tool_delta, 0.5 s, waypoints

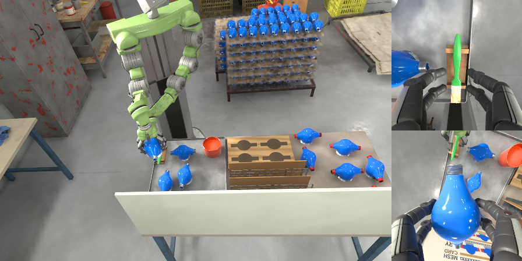R -340 1014 861, 0 100 0, 97 0 25, 69, tips 19 -44 146, 18 41 146, -18 41 146, -18 -44 146. L -399 1303 1098, 0 100 0, -100 0 6, 39, tips 18 27 147, 18 -28 147, -18 -28 147, -18 28 147. Base. Camera 1396, -9 73 68, 99 12 0

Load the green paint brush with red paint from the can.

R500500498500500500485t500536490i503448480m503449480r503555480 L504499550500501501481t500489500i500509500m500509500r500491500 B500500500
